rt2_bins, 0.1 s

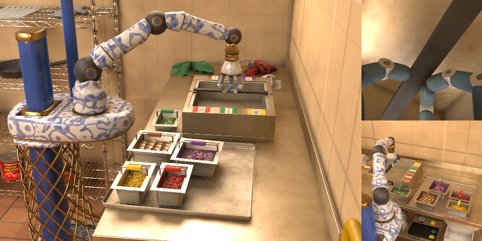R 629 205 119, -1 1 -100, 1 -100 -1, 17, tips 0 -23 132, 7 12 128, -7 12 128. Base. Camera 677 -1725 814, -13 91 -40, 99 14 -1

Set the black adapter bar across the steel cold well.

0 128 128 128 128 128 128 250 128 128 128 128 128 128 128 128 128 128 128 128
